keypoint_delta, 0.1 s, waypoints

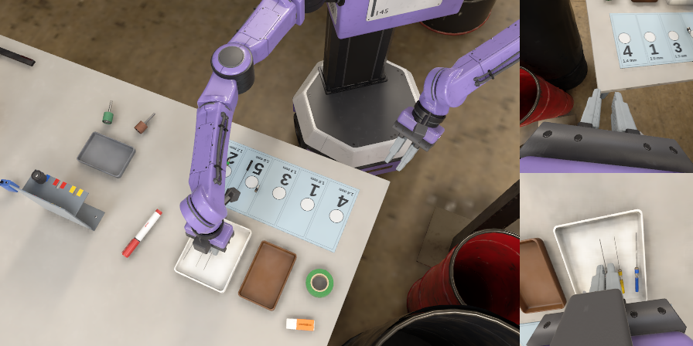R -191 1129 275, -6 99 -13, -91 0 41, 6. L 240 1092 465, -40 80 -45, -75 0 67, 22. Camera 1152, -7 92 38, 100 7 0

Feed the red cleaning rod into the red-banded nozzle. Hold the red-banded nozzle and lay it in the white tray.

R500507500509499496491500504 L501500500499500500499500500
